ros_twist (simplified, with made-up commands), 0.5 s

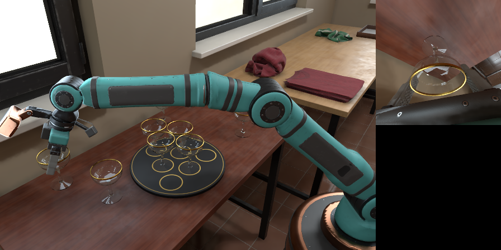R 698 867 888, 16 37 -91, -91 41 0, 91. Camera -98 1019 1428, 65 -56 -52, -66 -75 -1

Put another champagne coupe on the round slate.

twist: {linear: {x: -0.079, y: -0.112, z: 0.170}, angular: {x: 0.00, y: 0.00, z: 0.39}}
gripper: {position: 0.085}
